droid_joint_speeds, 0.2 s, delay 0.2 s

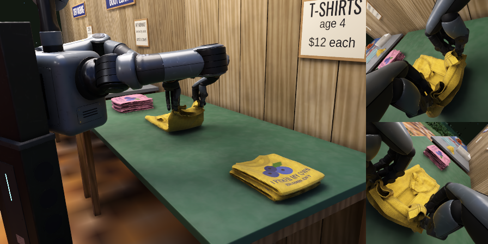R joints 71 77 -67 99 118 -57 -40, 593 -215 115, -1 0 -100, 34 94 0, 1, tips 18 41 121, 24 58 124, 6 59 124, -13 54 121. L joints 105 11 -88 94 76 -101 139, 480 -162 120, 1 1 -100, -81 -59 -1, 0, tips 16 -42 121, 24 -56 124, 6 -55 123, -13 -53 121. Torso joints 566. Base. Camera -562 -904 441, 79 54 -29, 55 -83 -4

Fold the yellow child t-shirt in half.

[0.01, -0.02, 0.00, 0.00, -0.02, 0.00, 0.02, 1.00, 0.000, 0.000, 0.000, 0.000, 0.000, 0.000, 0.000, 0.000, 0.000, 0.000, 0.000, 0.000, 0.00, 0.01, 0.00, 0.02, 0.00, 0.00, 0.00, 1.00, 0.000, 0.000, 0.000, 0.000, 0.000, 0.000, 0.000, 0.000, 0.000, 0.000, 0.000, 0.000, 0.000, 0.000, 0.000, 0.00]
